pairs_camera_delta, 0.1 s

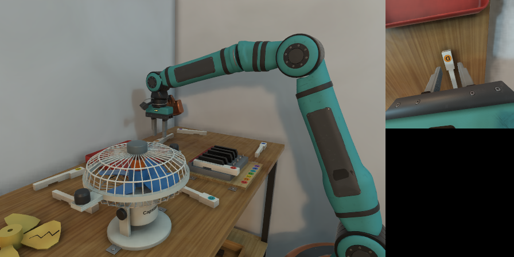R -144 23 1137, -2 96 26, -90 -14 41, 38. Camera 373, 2 -96 -27

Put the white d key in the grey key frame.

position x=+0 y=+17 z=+5
